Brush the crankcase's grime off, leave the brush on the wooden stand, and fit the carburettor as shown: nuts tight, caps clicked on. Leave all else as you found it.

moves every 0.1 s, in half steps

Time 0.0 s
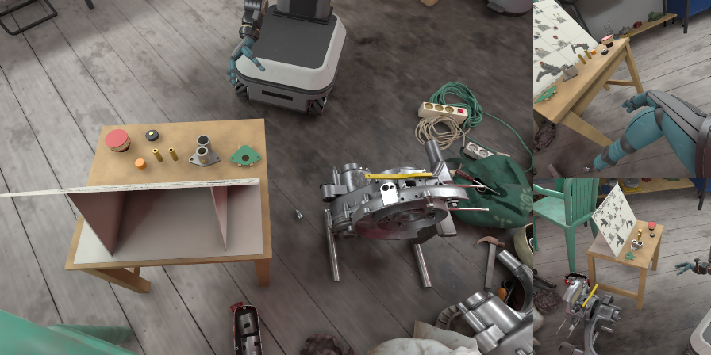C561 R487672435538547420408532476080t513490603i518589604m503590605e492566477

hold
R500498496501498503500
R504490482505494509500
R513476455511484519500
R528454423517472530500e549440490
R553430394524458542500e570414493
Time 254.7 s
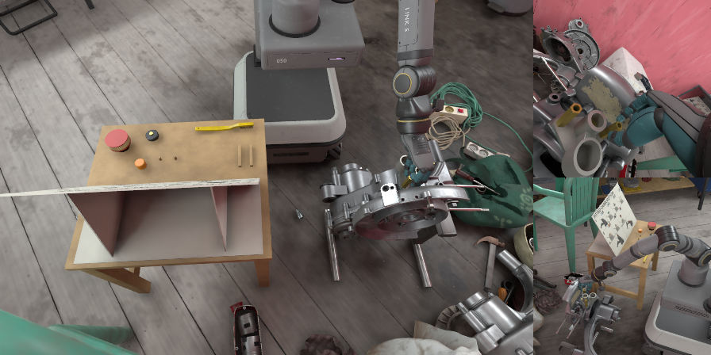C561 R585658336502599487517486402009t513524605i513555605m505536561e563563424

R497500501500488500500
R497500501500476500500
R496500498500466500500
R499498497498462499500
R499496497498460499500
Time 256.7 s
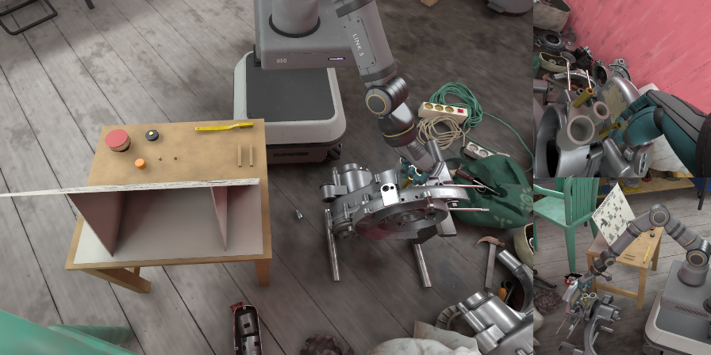C561 R585658336509599490565486425003t513528605i513551606m506536563e525563405

Rt500501500i500494500
R500500500t501505498i501495498m500500499
Rt502513495i503487494m500500498
Rt503522491i504480490m500500497
Rt503522491i504479490
Rt502521491m500500497
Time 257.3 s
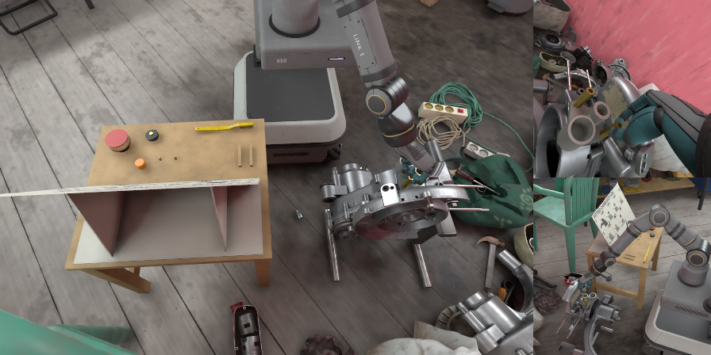C561 R585658336509599490565486425000t513530604i513549605m506536559e526563405

Rm500500497
hold
Rm500500497
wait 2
R500498500500508500500t503525488i505475487m500500498
R500498500500516500500t503526487i505474486m500500498
R502498501500524500500
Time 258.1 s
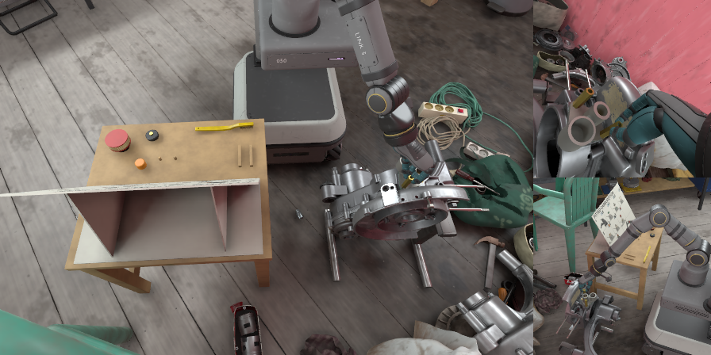C561 R585658336509599490564486424000t513530604i513549605m506537555e528562406

R502498501500528500500m500501498
R502498501500530500500i505473486
R500498500498530499500
R500498500497530501500
R501498498499530502500
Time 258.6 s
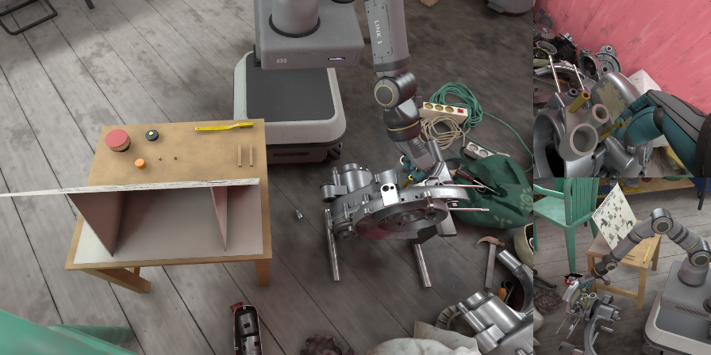C561 R585658336507599488547486413000t510531603i514549605m506538553e542559412

R501498498499530502500
R501498498500530500500t507525488
R501498498498528499500
R500498500498528499500
R500496500t509526487i505475486
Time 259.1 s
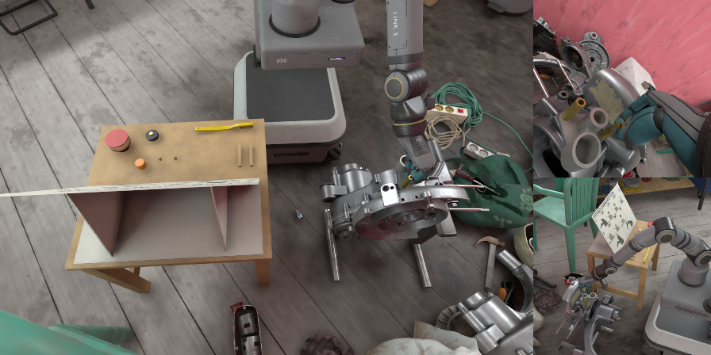C561 R585658336505599487529486405000t509531603i514548605m506538553e555561419

hold
hold
hold
R498498499500502500500t511526487
hold
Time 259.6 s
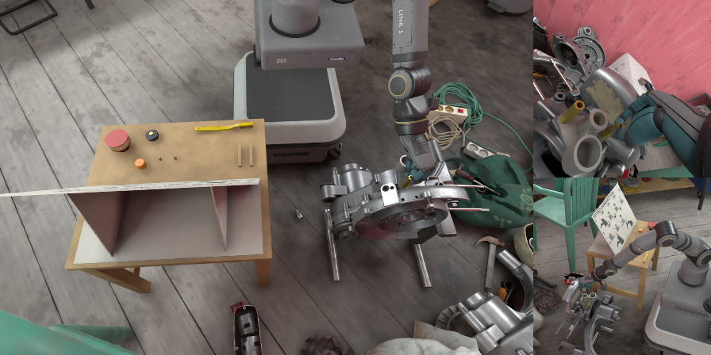C561 R585658336504599486525486404000t508531603i514548605m506538553e558561421

hold
R498498499500510500500
R500498500500518500500
R500498500500526500500t512527487
R500498500500528500500
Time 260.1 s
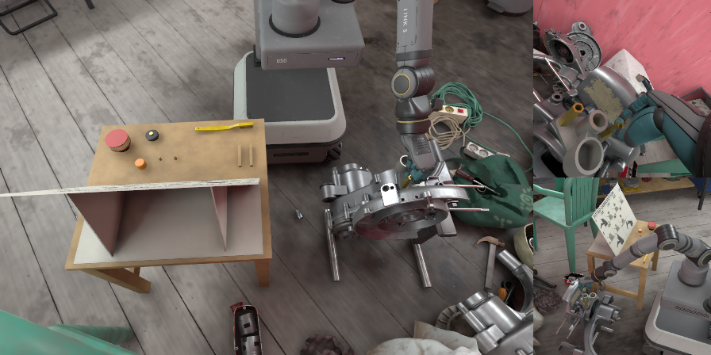C561 R585658336503599487517486403000t508531603i514548605m506538553e562563424

R500498500500530500500
R500498500500528500500
R500496500499522502500t514527487i505476487
hold
hold
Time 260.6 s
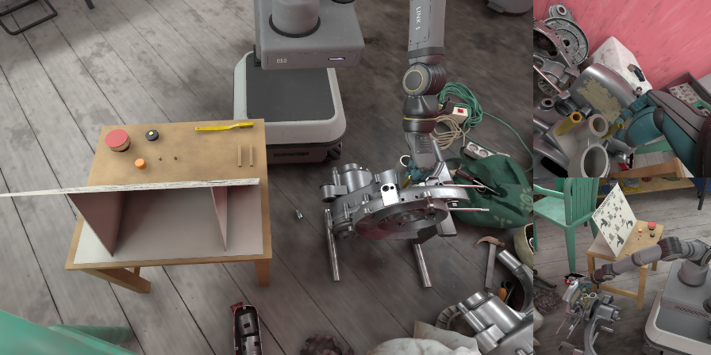C561 R586658336500599486502486401000t507531603i514547605m506538553e571568430

Rt516527486
hold
hold
R497498501500508500500t517528486i505477488
R498498499500516500500
